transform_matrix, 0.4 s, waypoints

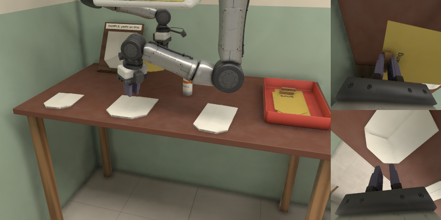R 19 86 108, 12 16 -98, 82 -57 1, 19. L 476 92 136, 0 0 -100, -100 8 0, 13. Base. Camera -931 -306 516, 87 24 -43, 26 -96 0
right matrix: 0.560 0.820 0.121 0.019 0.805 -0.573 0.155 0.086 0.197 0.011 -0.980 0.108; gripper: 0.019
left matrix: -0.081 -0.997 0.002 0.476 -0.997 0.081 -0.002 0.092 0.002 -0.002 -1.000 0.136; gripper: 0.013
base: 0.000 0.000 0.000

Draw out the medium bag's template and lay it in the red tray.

right matrix: 0.500 0.859 0.106 0.001 0.851 -0.511 0.123 -0.019 0.159 0.029 -0.987 0.091
left matrix: 0.220 -0.976 0.001 0.461 -0.976 -0.220 0.002 0.052 -0.001 -0.002 -1.000 0.219; gripper: 0.000
